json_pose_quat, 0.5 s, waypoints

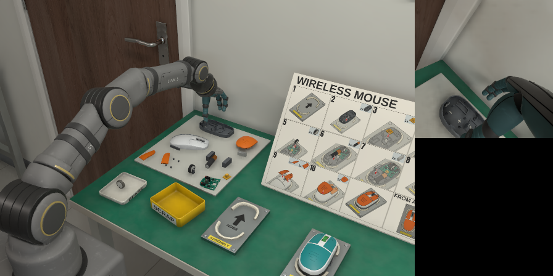R 721 37 63, 0 0 -100, 100 -2 0, 71, tips 13 -3 104, 18 81 105, 3 81 105. Base. Camera -257 -627 756, 68 48 -55, 56 -83 -2
{"arm": {"position": [0.721, 0.037, 0.063], "rotation": [0.001, 0.714, 0.700, -0.001], "gripper": 0.071, "thumb": [0.013, -0.003, 0.104], "index": [0.018, 0.081, 0.105], "middle": [0.003, 0.081, 0.105]}, "base": [0.000, 0.000, 0.000]}

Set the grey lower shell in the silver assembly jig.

{"arm": {"position": [0.719, 0.035, 0.022], "rotation": [0.000, 0.716, 0.698, 0.000]}}
